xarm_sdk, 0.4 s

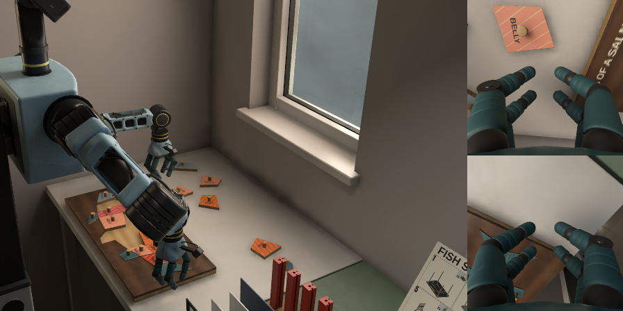R 266 -274 898, 0 0 -100, -87 -49 0, 23, tips 19 -19 131, 19 20 131, -19 20 131, -19 -20 131. L 514 285 890, -1 -1 -100, -99 -14 1, 23, tips 19 19 131, 19 -20 131, -19 -20 131, -19 19 131. Base. Camera -293 -1372 1872, 50 74 -44, 84 -55 3
right.set_servo_cartesian([266.3, -274.3, 898.2, -180.0, 0.0, -60.3])
right.set_gripper_position(173)
right.move_thumb(18.9, -19.4, 130.8)
right.move_index(18.6, 19.5, 131.1)
right.move_middle(-18.6, 20.0, 131.2)
right.move_ring(-18.6, -19.9, 131.1)
left.set_servo_cartesian([514.4, 284.9, 890.0, 179.5, -0.3, -82.0])
left.set_gripper_position(173)
left.move_thumb(18.6, 19.2, 130.6)
left.move_index(18.6, -19.7, 130.9)
left.move_middle(-18.6, -19.8, 130.8)
left.move_ring(-18.6, 19.3, 130.6)
base.move(0.0, 0.0, 0.0)

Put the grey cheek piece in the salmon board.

right.set_servo_cartesian([266.2, -274.5, 898.1, -180.0, 0.0, -60.3])
right.set_gripper_position(172)
right.move_thumb(18.9, -20.0, 130.8)
right.move_index(18.6, 20.2, 131.0)
right.move_middle(-18.6, 20.5, 131.1)
right.move_ring(-18.6, -20.5, 131.3)
left.set_servo_cartesian([535.9, 322.8, 890.6, 179.8, 0.1, -63.1])
left.set_gripper_position(172)
left.move_index(18.6, -19.5, 130.9)
left.move_middle(-18.6, -20.2, 130.9)
left.move_ring(-18.6, 19.4, 130.5)
base.move(0.1, 0.0, 0.0)
